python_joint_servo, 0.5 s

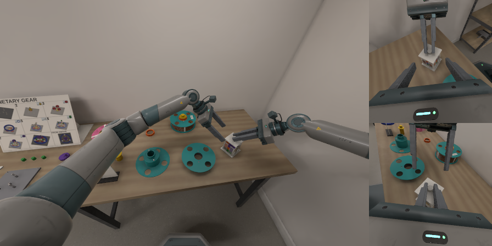R joints 70 72 -82 110 -65 40 -47, 583 -275 112, 29 71 -64, 92 -38 0, 19. L joints 70 7 -68 78 -85 69 -42, 603 -205 133, -18 -69 -71, -97 26 0, 100. Torso joints 674. Base. Head 0 41. Camera 140 -3 607, 75 0 -66, 0 -100 0
right.servo_j([1.222, 1.260, -1.440, 1.928, -1.141, 0.706, -0.827])
right.gripper.move(0.019)
left.servo_j([1.217, 0.115, -1.185, 1.362, -1.486, 1.203, -0.741])
left.gripper.move(0.100)
torso.move(0.674)
base.move(0.000, 0.000, 0.000)
head.move(0.001, 0.721)

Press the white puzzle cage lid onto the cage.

right.servo_j([1.189, 1.255, -1.443, 1.913, -1.130, 0.676, -0.857])
right.gripper.move(0.012)
head.move(-0.001, 0.721)
